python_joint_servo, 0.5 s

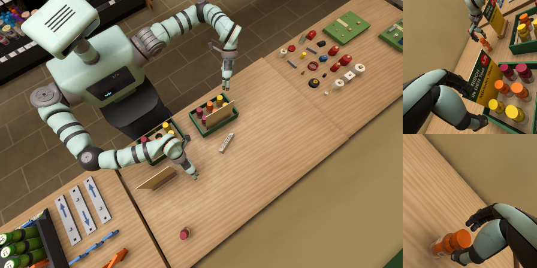R joints 93 18 -75 71 75 -90 105, 594 74 113, 0 1 -100, 100 0 0, 47, tips 12 9 105, 18 68 105, 3 69 105. L joints -17 85 44 115 132 -87 8, 381 421 242, 0 0 -100, -81 58 0, 45, tips 12 -10 104, 17 -68 106, 4 -68 105. Torso joints 219. Base. Camera 743 86 956, -30 14 -95, 58 81 -6
right.servo_j([1.619, 0.308, -1.316, 1.239, 1.315, -1.566, 1.828])
right.gripper.move(0.047)
right.move_thumb(0.012, 0.009, 0.105)
right.move_index(0.018, 0.068, 0.105)
right.move_middle(0.003, 0.069, 0.105)
left.servo_j([-0.302, 1.483, 0.775, 2.003, 2.297, -1.517, 0.139])
left.gripper.move(0.045)
left.move_thumb(0.012, -0.010, 0.104)
left.move_index(0.017, -0.068, 0.106)
left.move_middle(0.004, -0.068, 0.105)
torso.move(0.219)
base.move(0.000, 0.000, 0.000)

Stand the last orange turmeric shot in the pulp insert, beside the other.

right.servo_j([1.599, 0.299, -1.326, 1.231, 1.286, -1.545, 1.827])
right.gripper.move(0.031)
right.move_thumb(0.013, 0.016, 0.105)
right.move_index(0.018, 0.059, 0.105)
right.move_middle(0.003, 0.059, 0.105)
left.move_thumb(0.012, -0.011, 0.104)
left.move_middle(0.004, -0.069, 0.105)
